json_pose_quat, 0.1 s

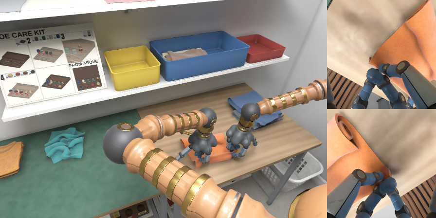R 633 -88 43, 5 5 -100, -100 0 -5, 4, tips 0 -7 176, 139 0 161, -1 17 178, 22 0 137. L 643 102 67, 6 -5 -100, 100 0 6, 1, tips 0 4 175, 139 0 161, 0 -16 178, 22 0 137. Base. Camera 79 498 920, 73 -26 -64, -33 -94 1
{"right": {"position": [0.633, -0.088, 0.043], "rotation": [0.034, -0.708, 0.706, 0.001], "gripper": 0.004, "thumb": [0.000, -0.007, 0.176], "index": [0.139, 0.000, 0.161], "middle": [-0.001, 0.017, 0.178], "ring": [0.022, 0.000, 0.137]}, "left": {"position": [0.643, 0.102, 0.067], "rotation": [0.038, 0.706, 0.707, 0.002], "gripper": 0.001, "thumb": [0.000, 0.004, 0.175], "index": [0.139, 0.000, 0.161], "middle": [0.000, -0.016, 0.178], "ring": [0.022, 0.000, 0.137]}, "base": [0.000, 0.000, 0.000]}

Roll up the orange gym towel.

{"right": {"position": [0.638, -0.084, 0.056], "rotation": [0.042, -0.707, 0.705, -0.005], "gripper": 0.000, "thumb": [0.000, 0.005, 0.169], "middle": [0.000, 0.004, 0.171], "ring": [0.022, 0.000, 0.138]}, "left": {"position": [0.649, 0.104, 0.077], "rotation": [0.041, 0.706, 0.707, 0.005], "gripper": 0.000, "thumb": [0.000, -0.005, 0.169], "middle": [0.000, -0.003, 0.171], "ring": [0.023, 0.000, 0.137]}}
